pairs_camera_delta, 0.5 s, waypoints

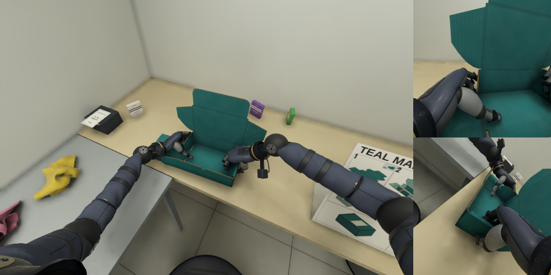R 114 133 700, 0 65 76, -93 -28 24, 25, tips 15 30 123, 21 70 125, 4 70 125, -12 72 121, -28 69 109. L -64 35 786, 78 34 52, -21 93 -29, 65, tips 28 9 123, 16 -98 126, 6 -43 75, -10 -40 66, -21 -39 60. Base. Head 6 49. Camera 644, 0 -66 -75

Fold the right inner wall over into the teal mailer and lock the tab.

R: position x=+5 y=-2 z=-2 rotation rx=-0.1 ry=+0.0 rz=+0.0 grip=-17 thumb thumb_x=+1 thumb_y=+17 thumb_z=-5 index index_x=-1 index_y=-14 index_z=-3 middle middle_x=+0 middle_y=-7 middle_z=-2 ring ring_x=+0 ring_y=-5 ring_z=+0 little little_x=+0 little_y=-2 little_z=+0 | L: position x=+1 y=+8 z=+8 rotation rx=+2.5 ry=-0.4 rz=+1.2 grip=-15 thumb thumb_x=-30 thumb_y=-5 thumb_z=-2 index index_x=+2 index_y=+7 index_z=+2 middle middle_x=+0 middle_y=+0 middle_z=+0 ring ring_x=+0 ring_y=+0 ring_z=+0 little little_x=+0 little_y=+0 little_z=+0 | base forward=+0 left=+0 turn_left=+0.0 | head pan=-0.1 tilt=-0.2
